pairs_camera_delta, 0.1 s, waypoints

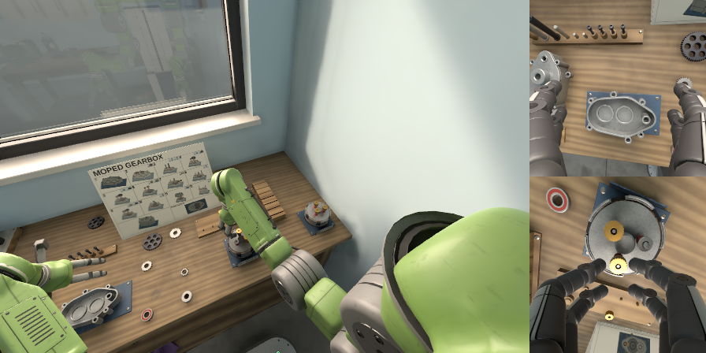R -109 193 768, -1 69 72, -70 51 -50, 26, tips 18 -21 147, 18 21 146, -18 21 146, -18 -21 146. L -554 287 578, -30 41 86, 89 -20 40, 126, tips 18 74 147, 18 -74 147, -18 -74 147, -18 74 147. Base. Camera 781, 0 -70 -72

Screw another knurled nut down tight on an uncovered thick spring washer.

R: position x=+0 y=+0 z=-1 rotation rx=+0.3 ry=+0.2 rz=+0.7 grip=-1 thumb thumb_x=+0 thumb_y=+0 thumb_z=+0 index index_x=+0 index_y=+0 index_z=+0 middle middle_x=+0 middle_y=+0 middle_z=+0 ring ring_x=+0 ring_y=+0 ring_z=+0 | L: position x=+1 y=+0 z=-1 | base forward=+0 left=+0 turn_left=+0.0
